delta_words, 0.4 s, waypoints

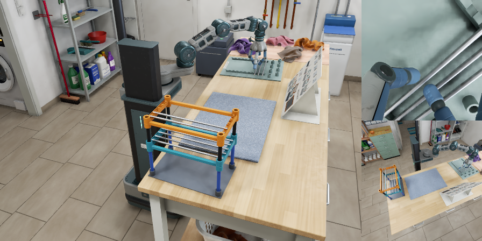R 492 886 2058, 0 100 0, 95 0 -32, 14, tips 0 -16 158, 124 0 138, 0 16 157, -124 0 138. Base. Camera 1812, -2 55 84, 100 4 0

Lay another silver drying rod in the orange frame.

R left 1 down 18 away 1 tipaway 0 open 1t500500499i500500500m500500500r500500500 B500500500
